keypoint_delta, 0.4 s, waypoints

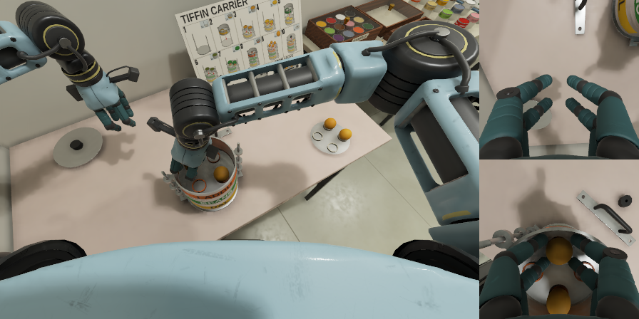R -118 444 220, -24 97 10, 35 0 93, 29, tips 19 -22 132, 19 23 131, -19 21 131, -19 -22 132. L -299 415 326, 0 100 0, 40 0 -91, 18, tips 18 18 131, 19 -17 131, -19 -17 131, -19 17 131. Base. Head 0 63. Camera 575, 0 89 45, 100 0 0

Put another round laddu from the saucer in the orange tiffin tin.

R506452505495500497505502504t500497500i500502499m500503500r500498499 L500500500498501504501501496t500501499i500500500m500499500 B500500500 E500499
